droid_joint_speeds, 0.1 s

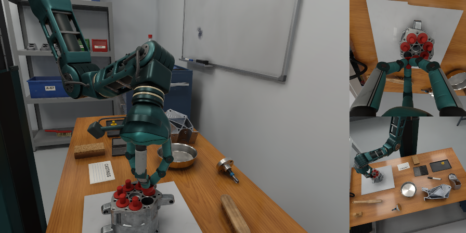R joints 45 22 91 -35 -91 -126, 353 -364 159, 0 0 -100, 29 96 0, 5, tips 0 -9 152, 10 6 152, -11 6 152. Torso joints 708. Base. Camera 332 -762 427, 18 93 -31, 98 -17 3

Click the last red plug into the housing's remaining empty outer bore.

[0.00, -0.01, -0.07, 0.00, 0.07, 0.04, 0.83, 0.000, 0.000, 0.000, 0.000, 0.000, 0.000, 0.000, 0.000, 0.000, 0.000, 0.000, 0.000, 0.00]
